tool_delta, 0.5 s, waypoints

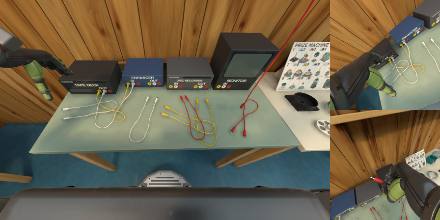R 284 -48 365, -47 74 48, 71 0 71, 0, tips 17 37 107, 19 52 108, 6 45 63, -10 43 56, -22 42 51. L -341 249 286, 0 100 0, 0 0 -100, 96, tips 15 12 123, 21 -106 124, 4 -106 125, -13 -107 122, -28 -104 102. Base. Head 0 54. Camera 1326, 0 81 59, 100 0 0

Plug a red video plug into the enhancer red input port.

R500500500500500500501t501509495i502492495r500500500l500500500 L500500500 E499500
